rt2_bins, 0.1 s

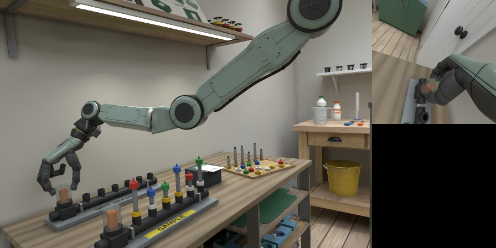R 822 154 117, 1 0 -100, 65 76 0, 43, tips 19 23 149, 31 85 150, 8 86 150, -13 49 79. Base. Camera 102 762 378, 40 -91 -10, -92 -40 -6

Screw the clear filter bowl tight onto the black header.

0 128 128 128 128 128 126 166 128 128 128 128 129 128 128 127 128 128 128 128 128 128 128
